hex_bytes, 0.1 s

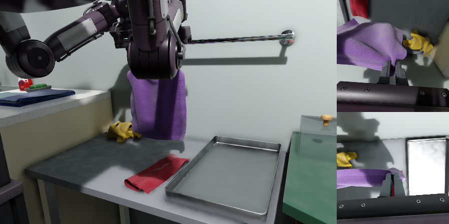R 27 54 868, 11 97 23, 90 0 -44, 5. L -122 57 943, 11 97 23, -89 0 45, 10. Base. Camera 1104, -1 25 97, 100 4 0

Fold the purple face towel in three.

800800800800800800F37800800800800800800ED4800800800
